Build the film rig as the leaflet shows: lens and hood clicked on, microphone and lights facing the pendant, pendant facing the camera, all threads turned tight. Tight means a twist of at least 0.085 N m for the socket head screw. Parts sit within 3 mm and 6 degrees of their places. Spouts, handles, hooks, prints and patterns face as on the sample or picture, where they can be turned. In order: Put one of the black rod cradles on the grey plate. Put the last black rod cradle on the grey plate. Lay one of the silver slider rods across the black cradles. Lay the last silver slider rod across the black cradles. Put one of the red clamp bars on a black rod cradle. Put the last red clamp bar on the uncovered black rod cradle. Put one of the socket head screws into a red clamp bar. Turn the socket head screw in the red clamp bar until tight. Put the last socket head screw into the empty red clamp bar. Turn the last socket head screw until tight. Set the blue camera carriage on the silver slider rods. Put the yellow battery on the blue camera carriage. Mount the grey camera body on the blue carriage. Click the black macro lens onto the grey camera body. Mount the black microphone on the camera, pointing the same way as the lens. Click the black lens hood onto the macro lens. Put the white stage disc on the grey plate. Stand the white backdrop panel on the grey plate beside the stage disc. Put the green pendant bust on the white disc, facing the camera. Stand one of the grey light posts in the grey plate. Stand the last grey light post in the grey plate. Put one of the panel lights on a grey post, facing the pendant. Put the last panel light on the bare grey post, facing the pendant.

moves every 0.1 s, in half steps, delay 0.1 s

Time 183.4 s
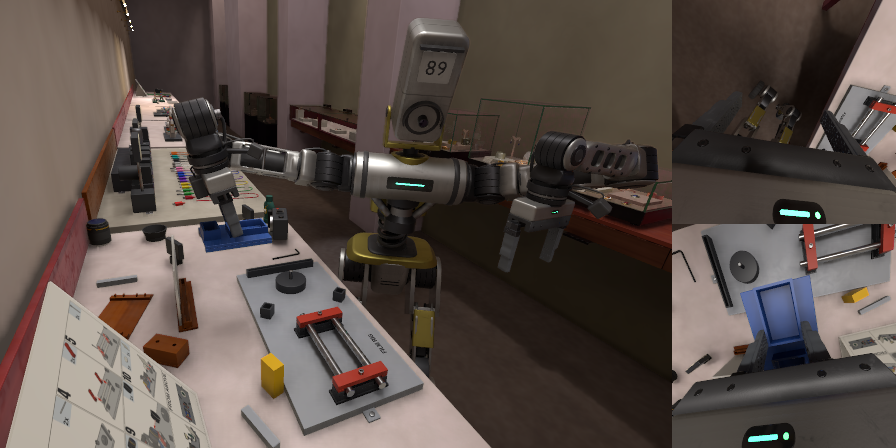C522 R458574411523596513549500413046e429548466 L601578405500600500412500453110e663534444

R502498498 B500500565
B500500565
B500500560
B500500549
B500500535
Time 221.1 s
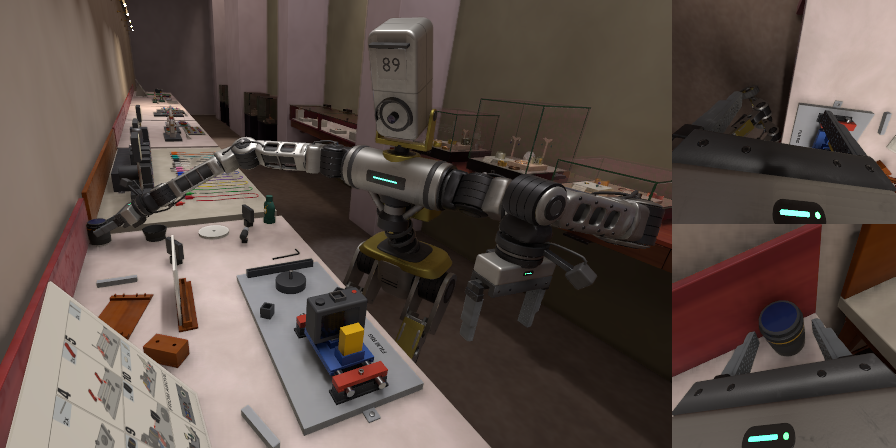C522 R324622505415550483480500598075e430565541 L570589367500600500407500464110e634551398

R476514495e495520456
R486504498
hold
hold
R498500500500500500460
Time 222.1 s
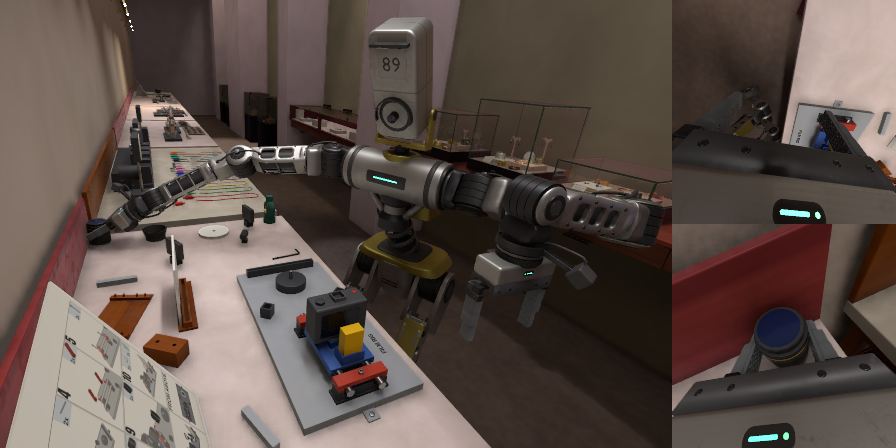C522 R320624504415550483481500598057e429568535 L570589367500600500407500464110e634551398

hold
hold
hold
hold
R500490500 L494490502502500500500
R502478500 L484480506504498502500
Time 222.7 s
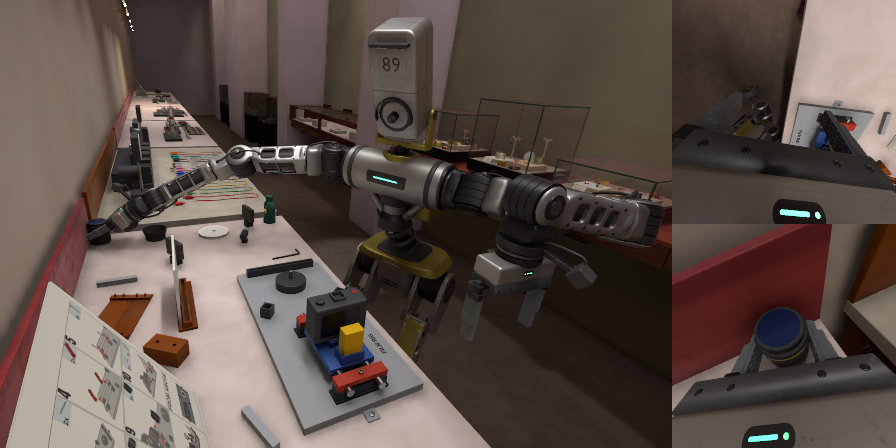C522 R320624504415550483481500598057e429567535 L570589367500600500407500464110e633550398

R504464500500502500500e501486526 L458476509508498504500
R510458496502504498500 L432478514512496504484
R520456493504508496500 L403484521518496507500e429462468
R534456487508512494500 L385492527522494509484e417464468
R557454480512520492500 L377502529522494511500e411476469
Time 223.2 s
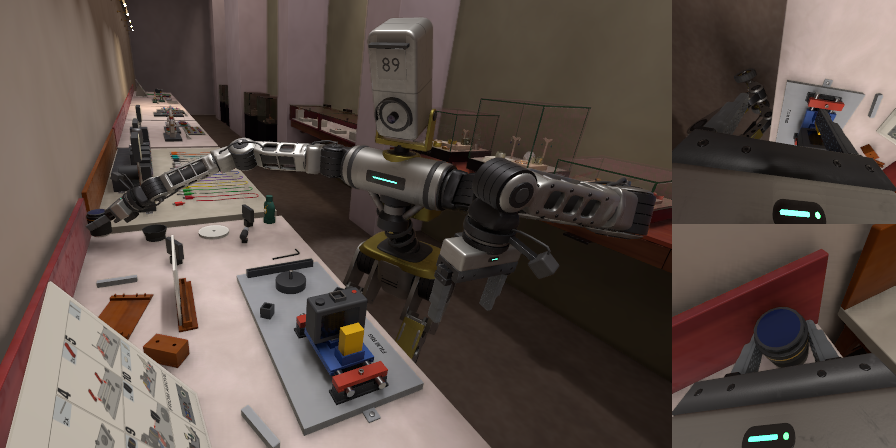C522 R325614503416553490487497599057e430561543 L549584372495599514408501461078e618543391

R577454472514528486500 L375510528522494511486e411488473
R595456467517534482500 L377520529522494513500e411498477
R607462461519538479500 L385530529522494511500e414508482
R613470457519540477500 L407542527516496508500
R617474457519542475500 L433548526510496508500
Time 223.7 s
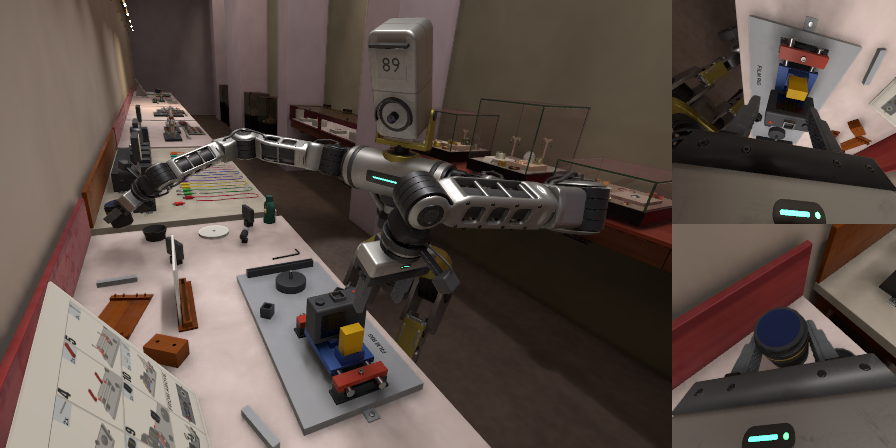C522 R350603494428565524515481597057e430554539 L519590380486594531410501456064e595543385

R621478457517542472500 L463552523
R623482453513542470500 L483552520502500502500
R625486454511542470500 L491552518
R625490452511542470500e508484418 L492550516
R625492450507542468500e514472418 L494542514
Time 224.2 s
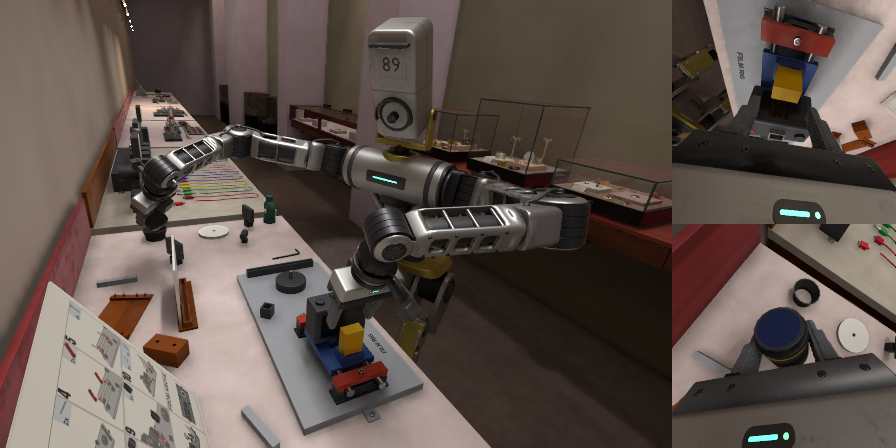C522 R382599482462575554543463582057e430549519 L512604385484593534410500456064e591549384

R628490448505542468500e520466421 L496530510
R628492448503542468500e524466429 L498514506
R628494446499542468500e526468437
R628496444497542468500e526474447
R628498442495542468500e519488457
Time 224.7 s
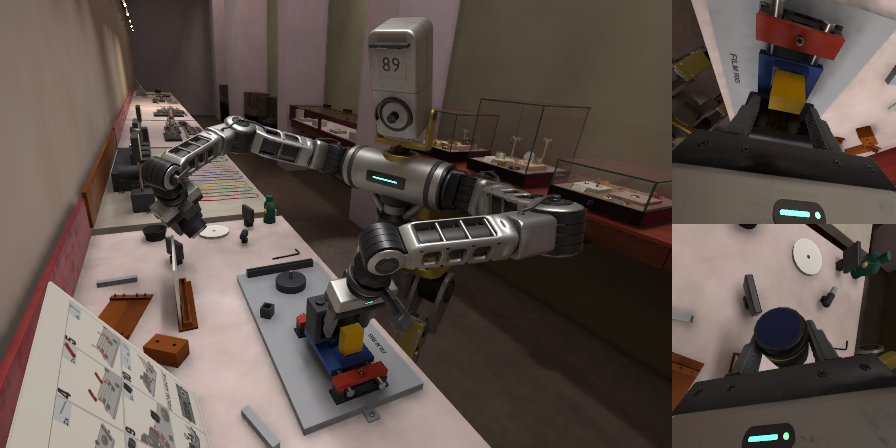C522 R412597470502579561556449565057e434542505 L512608387484593534410500456064e591550384

R626500440493542470500e511502470
R626500438491542470500e505510482
R626502436489542470500e500514490
R624504433485542472500e496514498
R622508433483542474500e494514504
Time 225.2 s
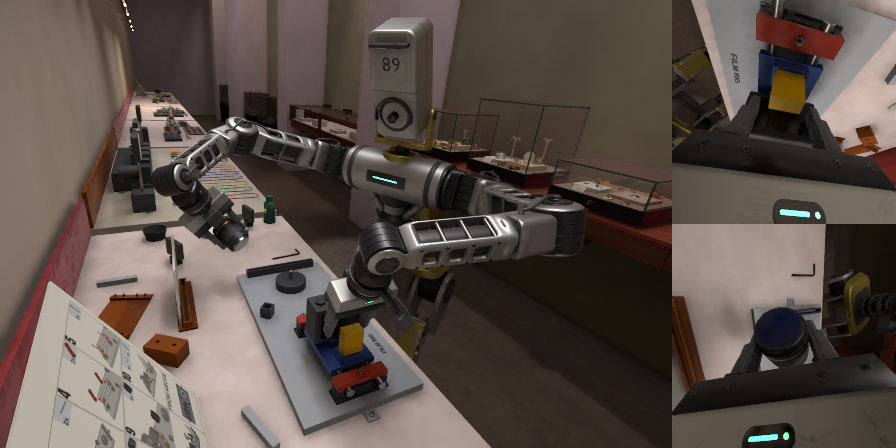C522 R445597454544578546562437548057e437542498 L512608387484593534410500456064e591550384

R622508431483542474500e494514506
R620510429481540475500
R618512427479540477500
R614518427479540477500
R608520425479538479500
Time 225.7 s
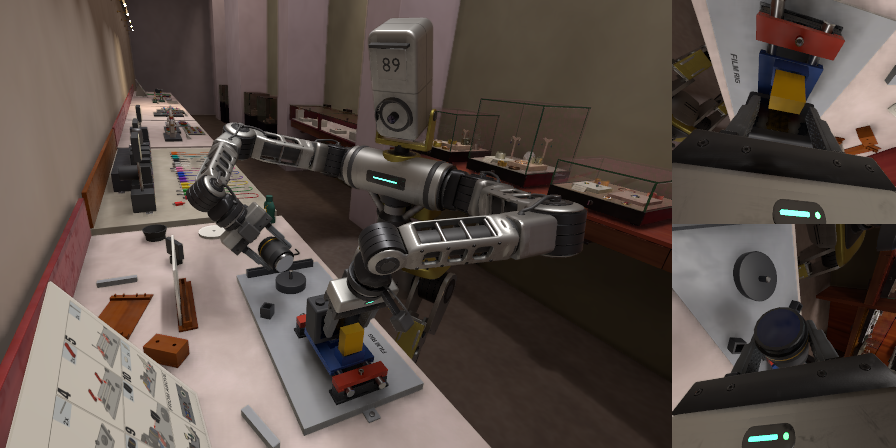C522 R477600436570571512563432537057e435546499 L512608387484593534410500456064e591550384

R600528429480534483500
R588534432482528487500
R562536446488520492500
R539532457492512494500
R523520467
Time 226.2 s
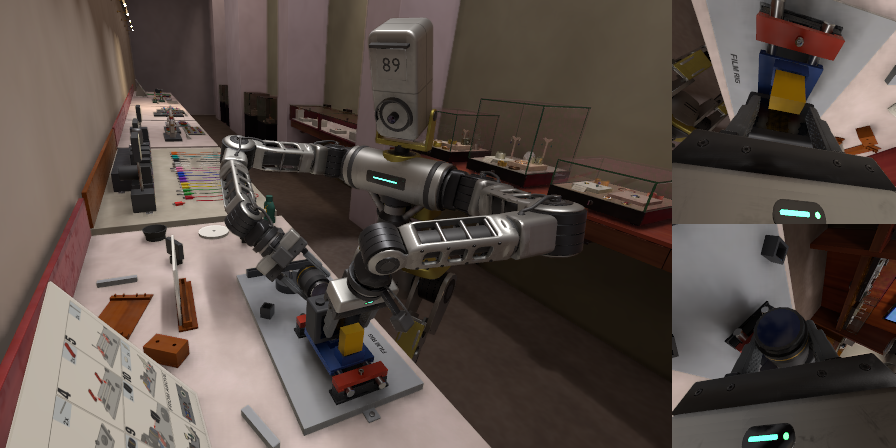C522 R499609418577562484563430532057e437554493 L512608387484593534410500456064e591550384

R515506474
R508498486500502500500
hold
R500500500
hold
hold
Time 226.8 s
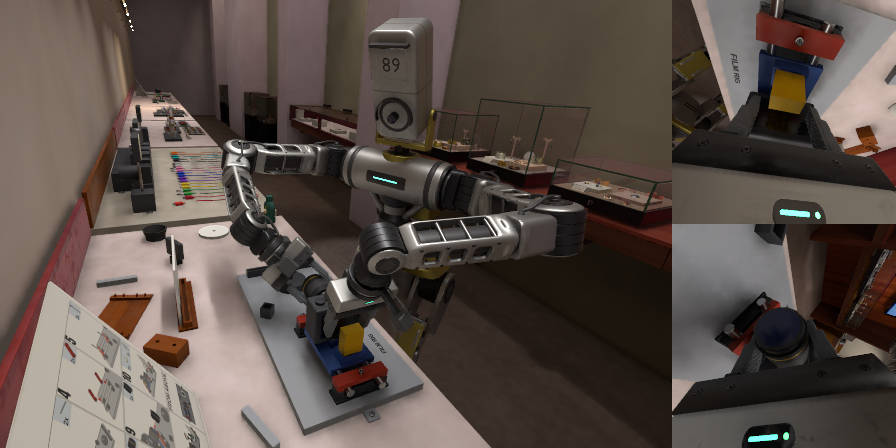C522 R501610415577561483563429531057e438555490 L512608387484593534410500456064e591550384

hold
R502498492 L500500502
R502496486 L498502506
R504496484 L498502506
R506498484 L498500506
R508498488
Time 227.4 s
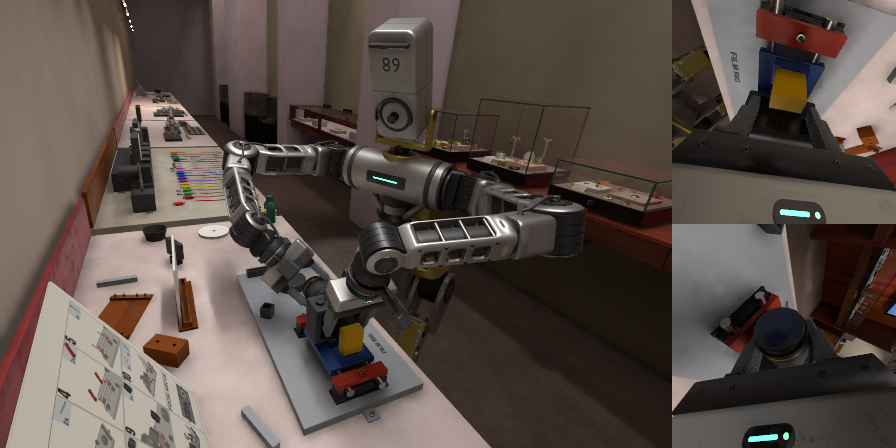C522 R502610412577561483563429531057e440556487 L511608388484593534410500456064e591550384

R504498490 L500500502500498500500
hold
hold
hold
R504498492 L496500506
R506498488 L494500510
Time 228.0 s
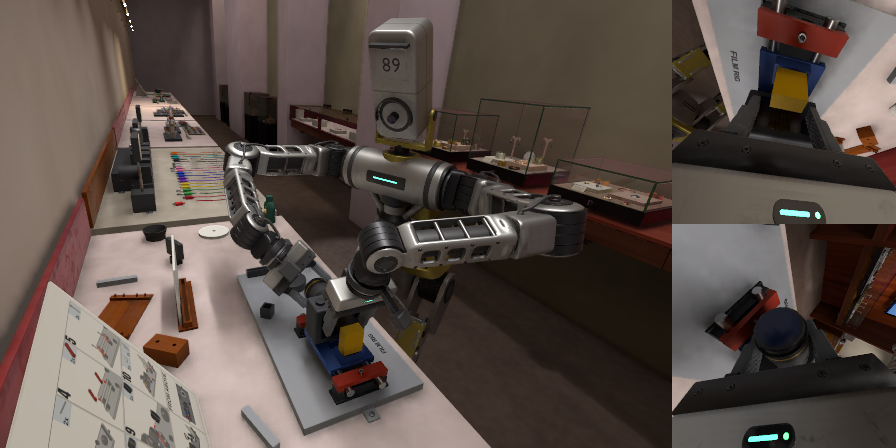C522 R503610411577561483563429532057e441556486 L511608388483593533411500455064e591550384

R506500488 L494500512
hold
hold
R504500492 L498500508
R504500494 L500500504
R502500496 L502500498
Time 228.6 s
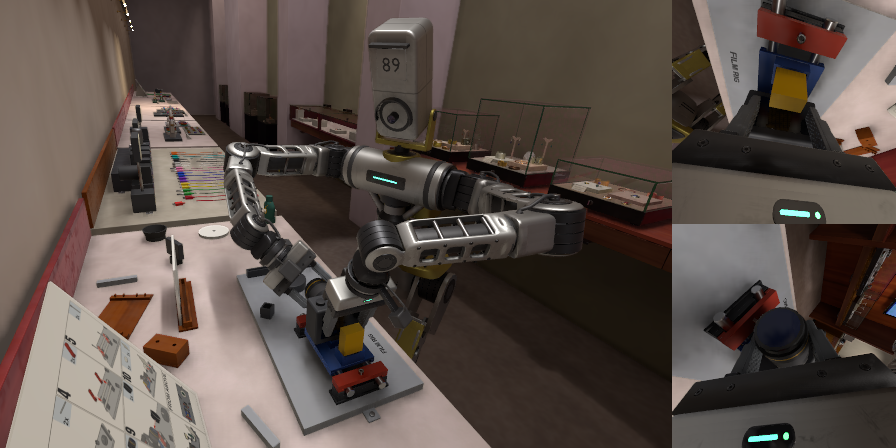C522 R503610410577561483563429532057e441556486 L512608387484593532411500455064e591550384

R500500500500502500500 L502500494
L502500494
hold
hold
L502490496e502488502
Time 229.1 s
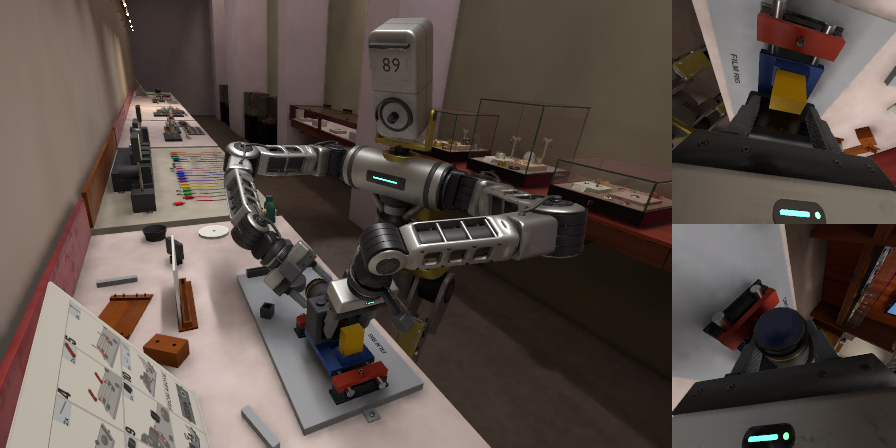C522 R503610410577561482563429532057e441556486 L512608387483593533411500455064e591550384

R500500500500500500517 L504478492
L506460486
R498500500 L511446480
R492494502 L513438478
R480484505 L521438479498500498500
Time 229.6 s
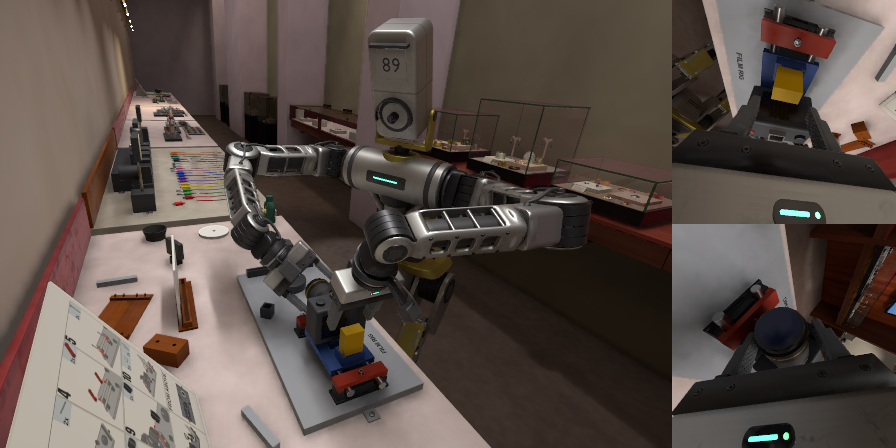C522 R503610410577561483563429532074e441556486 L514598383483593533411500455064e593546384

R464470509 L545444475494500496500
R452460511 L573454472488500494500
R444456514 L597466471484500492500
R437458520500500502500 L611474471480500489500e583488520
R427466540502502510500 L617484471480500489500e587496524
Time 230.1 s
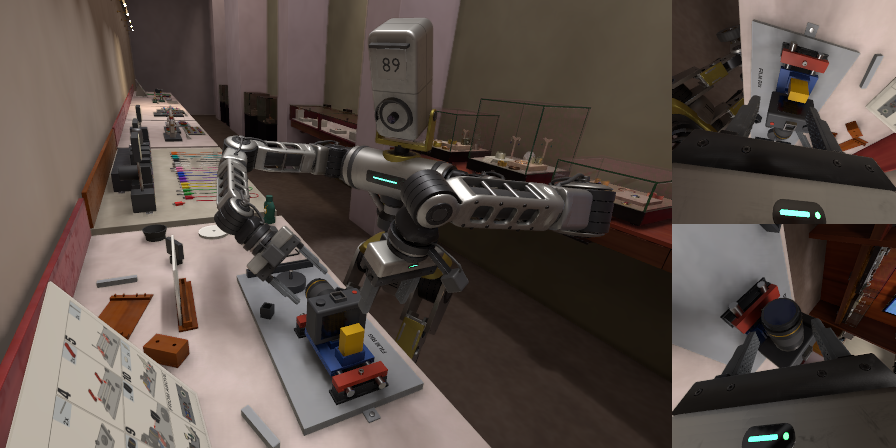C522 R493602413577561482563429532074e438552491 L528586377487596526411500455064e603542386

R418474562504504516500 L617490471480500489500
R410484577505504520500 L617498473480500487500
R408490585507504522496 L613506473480500487500
R411494592507504524500 L597514477482500489500
R415498598507504526495 L577520482486500492500
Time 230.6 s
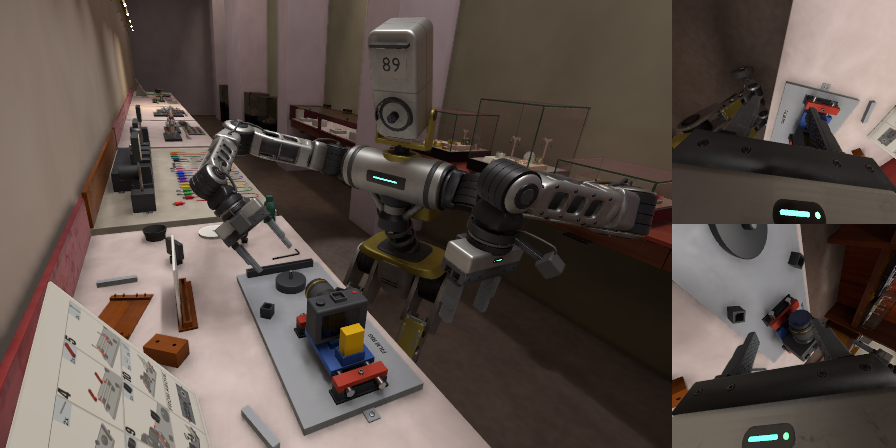C522 R468595432565574482575440526070e432543515 L562585368497600506411500454064e629547395

R417502604509504528500 L546520489492500496500
R421504606509504528496 L522520495496502498500
R429504610509506526500e509494600 L508512498
R437506616509506526495e513508600
R447510619511504528500
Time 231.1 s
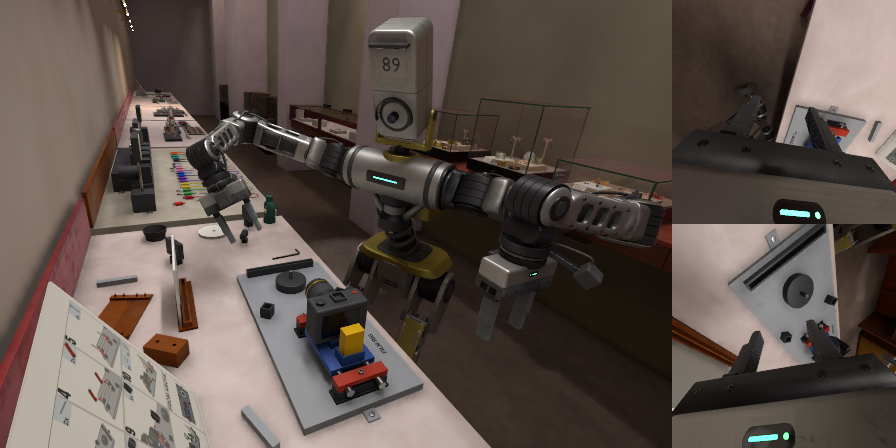C522 R448595460544588485589459518056e433542543 L571589366500600500411500455064e634551398

R453514621511504528496
R459516623511506528500
R466518627511506526495
R472522627511504526500
R476528625511504526500
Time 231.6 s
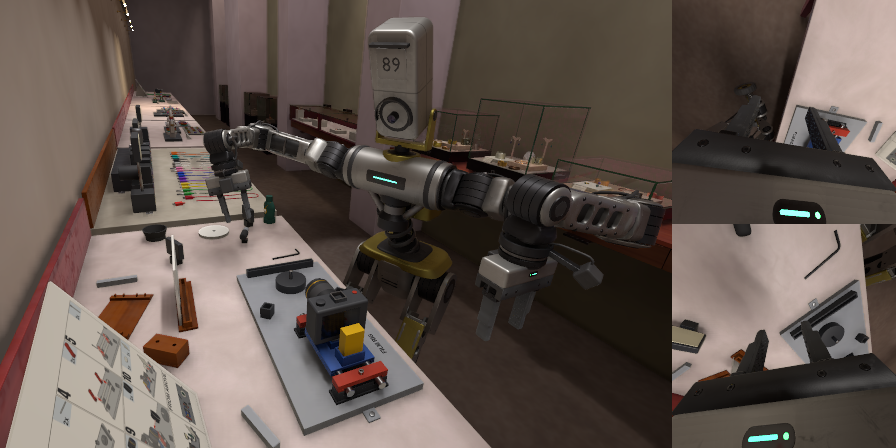C522 R437599493520598491598481511047e442560570 L571589366500600500411500455064e634551398

R481536619511504524500e570578578
R487544610511504522500e576550570
R492550584510504516500e566524554 L500500500
R493550550506502510500e549516537
R495544524504500506500
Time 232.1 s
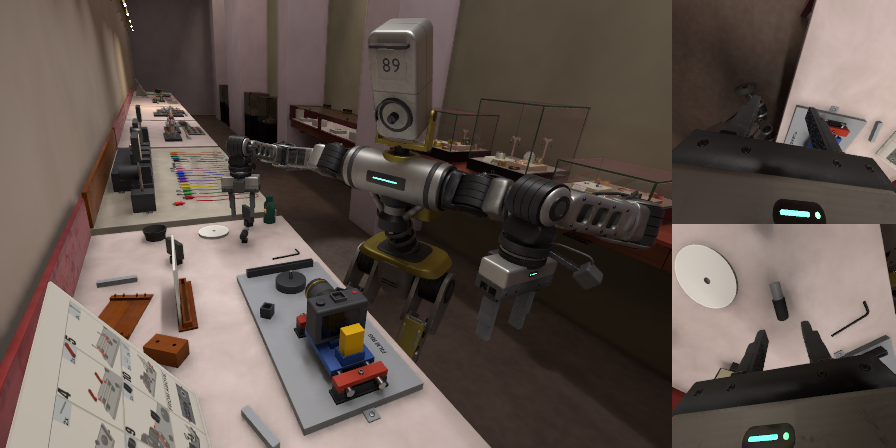C522 R433609519502600498600498506047e457572585 L571589366500600500411500455064e634551398

R500532508
R500516502
R500504500
hold
hold
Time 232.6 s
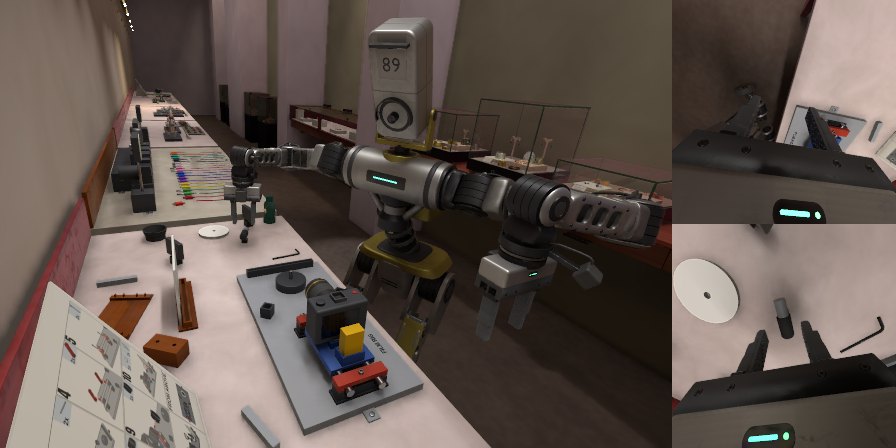C522 R433616522499600500600501506047e461573587 L571589366500600500411500455064e634551398

hold
R498512500500496500500
R498526498500492500500
R500538498500492500500
R500540500500494500500
R500536500
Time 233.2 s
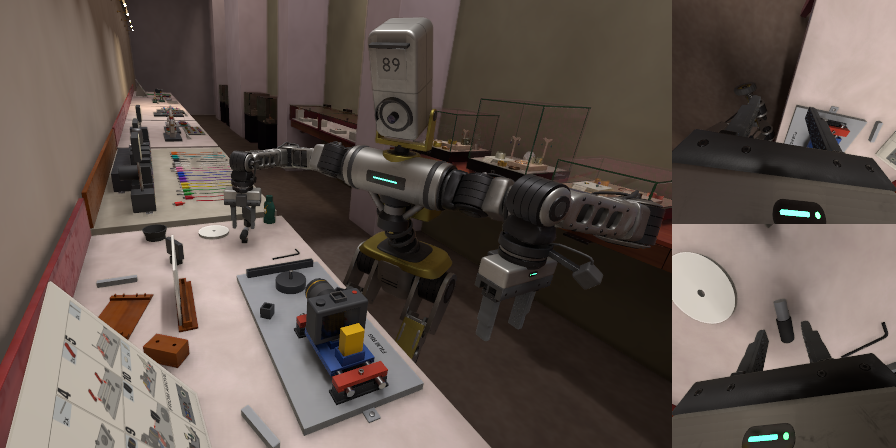C522 R432622522500600500599500511047e462572588 L571589366500600500411500455064e634551398

R500530500
R500518500
Re502508500
hold
R500498500500500500460
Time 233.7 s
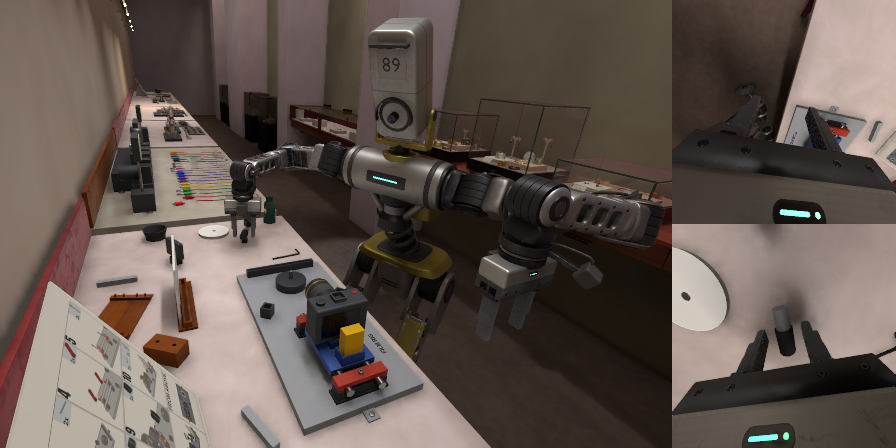C522 R432627522500600500599500512047e462573588 L571589366500600500411500455064e634551398

R500498500500500500460
R500500500500500500460
R500500500500500500490
R500500500500500500490
R500500500500500500490
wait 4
R500488500
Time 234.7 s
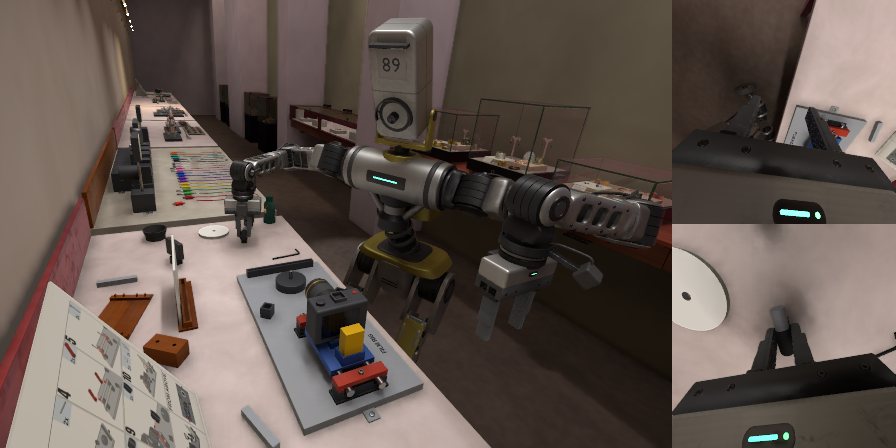C522 R432627522500600500599500512021e462573588 L571589366500600500411500455064e634551398

R500474498
R504452492500494500500
R511434480500484500500
R525420459500468500500
R538418437500452500500
